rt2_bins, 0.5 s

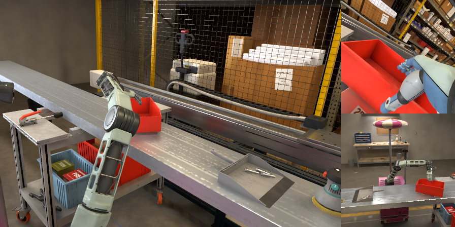R 836 383 1132, 31 5 -95, 89 -37 27, 81, tips 13 -7 104, 18 85 105, 4 87 106, -10 85 102, -23 81 89. Camera -88 -774 1583, 70 64 -32, 69 -72 6

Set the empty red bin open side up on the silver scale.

0 86 94 180 128 128 128 0 128 128 128 128 130 127 128 128 128 128 129 128 127 131 126
